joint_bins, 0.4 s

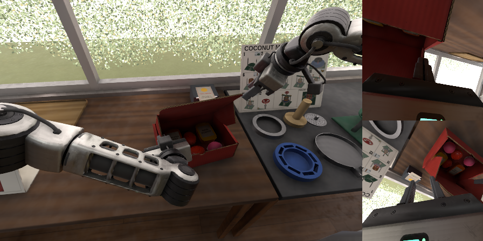R joints 116 81 -110 119 -97 67 -3, 451 -332 245, 48 10 -87, -62 74 -25, 37. L joints 81 -3 -118 105 -165 101 123, 441 -55 124, 91 2 -41, -3 100 -2, 2. Torso joints 374. Base. Head -16 44. Camera 119 -23 511, 69 -20 -69, -28 -96 0

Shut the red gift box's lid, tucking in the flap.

151 100 120 107 156 148 76 107 129 128 129 129 129 128 127 0 126 128 128 128 128 128
